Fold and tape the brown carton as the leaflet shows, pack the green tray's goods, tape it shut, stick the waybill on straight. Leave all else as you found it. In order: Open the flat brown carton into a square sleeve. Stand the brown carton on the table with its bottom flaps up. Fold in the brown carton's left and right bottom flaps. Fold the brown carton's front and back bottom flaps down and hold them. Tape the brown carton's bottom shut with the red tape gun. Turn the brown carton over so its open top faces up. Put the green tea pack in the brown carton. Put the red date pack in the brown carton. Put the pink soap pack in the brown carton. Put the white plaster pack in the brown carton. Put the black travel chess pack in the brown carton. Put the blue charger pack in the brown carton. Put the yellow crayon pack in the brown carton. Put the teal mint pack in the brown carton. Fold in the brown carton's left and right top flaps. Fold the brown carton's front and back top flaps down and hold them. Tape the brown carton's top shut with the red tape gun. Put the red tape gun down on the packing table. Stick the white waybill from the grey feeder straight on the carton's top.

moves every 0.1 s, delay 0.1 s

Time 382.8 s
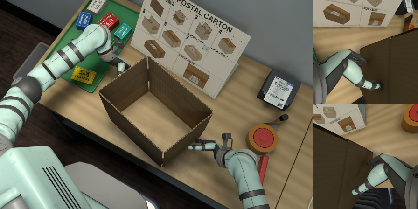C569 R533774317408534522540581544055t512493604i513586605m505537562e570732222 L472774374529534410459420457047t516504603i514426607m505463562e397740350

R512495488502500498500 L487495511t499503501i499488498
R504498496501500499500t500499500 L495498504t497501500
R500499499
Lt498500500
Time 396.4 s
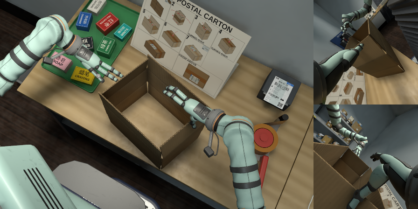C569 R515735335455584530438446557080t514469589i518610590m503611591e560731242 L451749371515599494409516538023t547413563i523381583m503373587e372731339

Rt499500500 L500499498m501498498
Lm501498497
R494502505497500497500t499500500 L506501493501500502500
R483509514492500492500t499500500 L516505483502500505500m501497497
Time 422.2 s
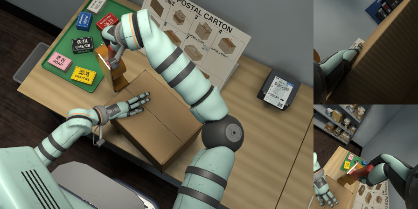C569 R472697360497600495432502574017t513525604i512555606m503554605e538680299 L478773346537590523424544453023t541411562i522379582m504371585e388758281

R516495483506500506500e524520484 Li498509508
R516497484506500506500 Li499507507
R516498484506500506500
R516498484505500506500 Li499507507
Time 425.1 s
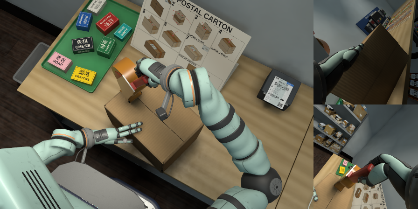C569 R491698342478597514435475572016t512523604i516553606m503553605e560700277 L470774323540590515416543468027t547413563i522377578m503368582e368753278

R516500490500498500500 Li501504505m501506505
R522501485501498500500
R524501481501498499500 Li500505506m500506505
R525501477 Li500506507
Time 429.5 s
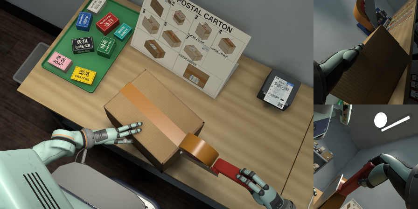C569 R553715283430531565480405524019t509518605i518548604m503551605e540745204 L471773322541590516416544468024t547413563i522380582m504372586e367753278

R498510503505500505500
R497515502
R497516503504499504500
R498513503503499503500t511534489
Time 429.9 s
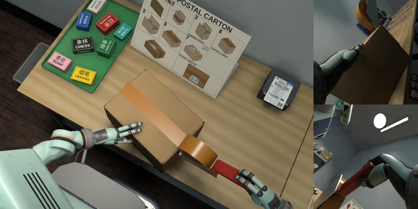C569 R553721283430529566482404522020t510517605i518548604m503551605e538746204 L471773322541590516416544468025t547413563i522380582m504371586e367753278

R500510502501499501500
R501504500497499498500
R503497499492499494500e510491495 Lm501510510
R505490498490500491500
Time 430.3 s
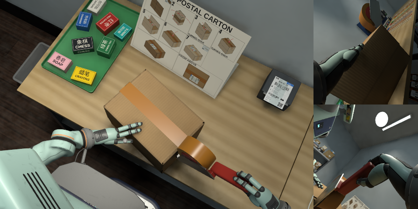C569 R554725283431536563476407527018t515518605i518549605m503550604e541743202 L470773322541590516416544468025t547413563i523380582m504371586e367753278

R505484497489500490500
R503478501489500490500t502532488i499486494m500495497
R501471507489500489500 Li500509510
R497465516488500488500t500532489m501496498
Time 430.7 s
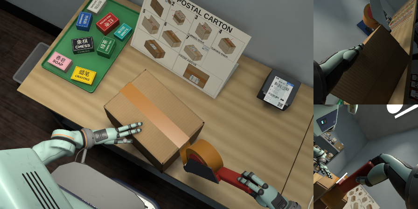C569 R556718282439558554461419543018t518519605i519549605m503548604e551734199 L470773322541590516416544468025t547413563i523380582m504371586e367752278

R495461525488500489500e534473519 Li500509509
R494459531489500489500e536469527 Li500513512
R493458532489500489500e536462530 Li500509509m501510509
R495468523492501492500i497487495m500493497e525470523 Li500508508
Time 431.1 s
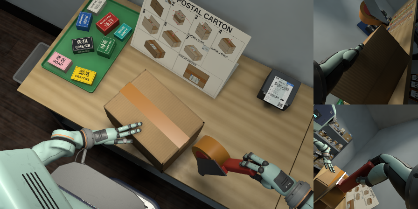C569 R554702292453578541446438557018t516519605i520550605m504550604e567719210 L471773322542590516417545468024t547413563i522381583m504372587e367753278

R498484510e510487511 Li500508507
Rt502532488e501499503 Li500508506m501508508
hold
R499498501501500500500i500485494 Li500508506
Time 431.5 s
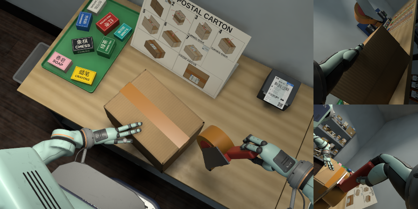C569 R553697296457583537443444560018t516520605i517550605m503550604e570715212 L470773322542590516416545468025t547413563i523380582m504371586e367753278

R507507505501497498500 L497495505499501506500m501509509
R521520511501493495500 L493476511499502507500i500510508
R529528515502491493500t501531488 L492470520499503509500i499508507
R531531516502491493500 L493476528500505513500i499498499m499498498
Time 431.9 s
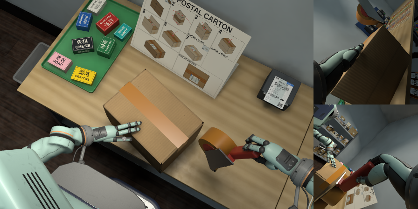C569 R559704299459584535436446555018t515520605i520550605m503550605e571713216 L469767325536592515413539469017t547413563i523388588m505379593e368753286

R530531515502491492500 L493482533500507515500i500493495m499494494
R530530513503491492500 L493485535500508516500i500493494m499493493
R530529512503491492500 L493486535501509517500i500495496m499495494e513483561
R530529512502491491500 L493487534501509517500i500497497e514479557
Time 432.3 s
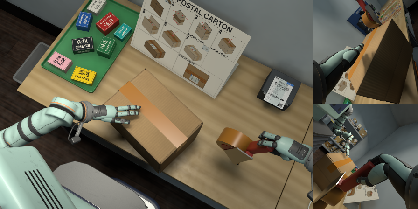C569 R574719306464587532423452543018t514520605i520550605m503551605e574708225 L465760340516598512404518480022t547413563i522382584m504373588e373749314

R529529512502491491500 L493487533501508515500i500498498
R529530513502490491500 L493488532501507514500
R528530512502491492500 L494490529500506510500
R525529511502492493500t502532488i497486495m500492496 L495493525498504505500
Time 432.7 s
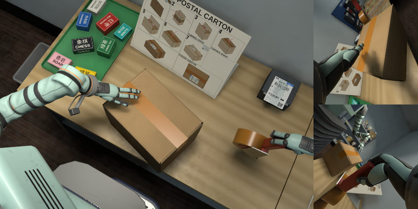C569 R588734312470590530413461529018t514520605i520550605m503551605e575702242 L462755355495599512400496492025t547413563i523380582m503372585e376738333

R516526505502494494500 L495497519497503500500
R506522498501497495500 L495501514496501496500
R496518484502497496500 L496504510494499491500
R488513468504496497500 L498506506493497487500e497515482
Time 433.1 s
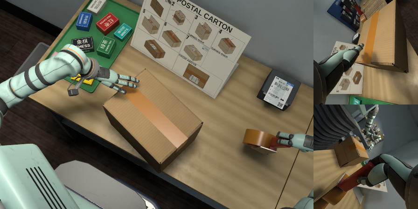C569 R594746314474592530408467521018t514520605i518550605m503551605e574702249 L461755363497600506400498495025t547413563i523380581m503372585e375737334

R484512458505496497500 L499508504494496485500e498518477
R483515455504496497500t505530489i499485494 L499509504494495485500e498517476
R484518457504495496500e494513451 L499510504493495484500e500515477
R484522460504495496500 L500511505492496484500e501515477
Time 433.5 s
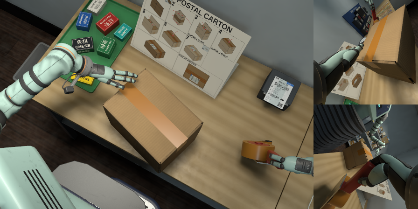C569 R589753296478591535405472513018t509521605i518550605m502552605e574709224 L461759365520598496403519488025t547413563i523380581m503372585e374744324

R484526462504496497500t509530488i499486494m501490495 L499511506492496484500e504513478
R485529463503496497500 L499511505493496484500e505512479
R486533466503496496500 L500510504493496484500e506512480
R487536469503497496500t512531489m501491497 L500510504492496485500e508511482
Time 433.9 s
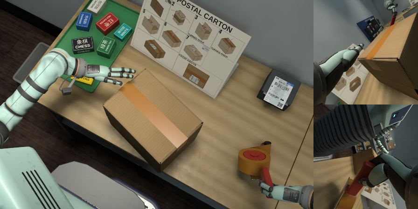C569 R583764279483590541402479505018t507520605i518550605m502551604e570712207 L462763367544589487411541479025t547413563i523380581m503372585e377749315

R490537477502497496500 L500510505492496485500
R494537488502497496500 L500510505493495484500
R499537504501497496500 L500511504493495484500
R505536520501498496500 L500512504492496484500
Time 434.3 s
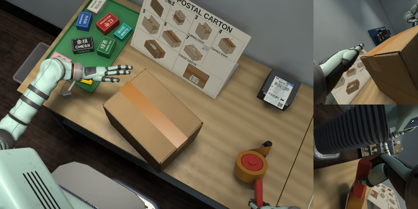C569 R581781271489588546401488501017t511521605i518551605m503551605e566718205 L463768368565574482425558468025t547413563i523380581m503372585e382753308

R508535529502499496500t508530488i499483493m501492496 L500511505492496484500
R509533531502499495500 L500511505492496484500
R509531531502499495500 L500511504493496484500
R510531532502500495500 L500511503493496485500e512501501
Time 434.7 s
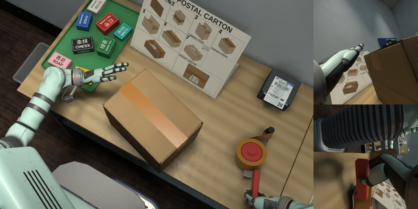C569 R584797284494587549400495498017t512523605i518553606m503552605e564727224 L464773371583552479444570456025t547413563i523380581m503372585e390755306

R507522523501500496500 L500507501494497489500e506500502
R502508510 L499502501
Ri499481492m500493498
hold
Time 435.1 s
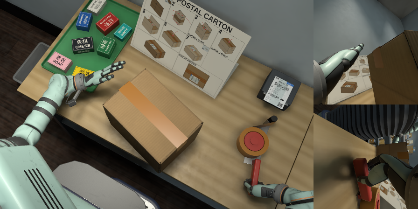C569 R587805292497586551400499497016t515523605i518553606m503550603e563729235 L464775372589540479455574450025t547413563i523380581m503372585e391755306

R499500500500501500500t504527490m500494498 L500499499500500500500
R499500499499501499500t501514496i498491497m500497499
R499499499t499500500i499500500m501500500
R499498499t500499500i499501500m500501500
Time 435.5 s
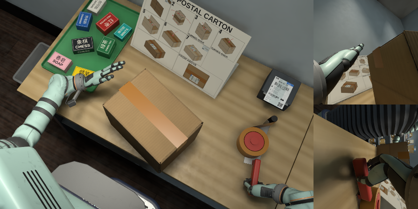C569 R587805292499586550400500498017t515522605i519553606m503550604e563729234 L464775371589540479455574450025t547413563i523380581m503372585e391755306

R499497499t500499500i500502500m500502500
R499497498t500499500i500502500m500503500
R499496498t500498500i500503500m500504500
R499489497t499493499i500509499m500510500
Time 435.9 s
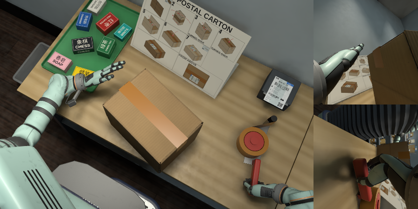C569 R587805292499587550400500498022t515520605i518556606m503553604e563729233 L464775372589540479455574450025t547413563i523380581m503372585e391755306

R499478496t499490499i500513499m500514501
R499466495t499492500
R499456495t499496500i499506500
R498464496e505489480
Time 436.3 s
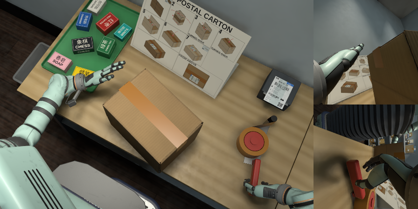C569 R587794290499587550400500498043t514511604i518568605m503566605e567723222 L464775371589540479455574450025t547413563i523380581m503372585e391755306

R498483498t499500500
R499495500
hold
Rt500501500
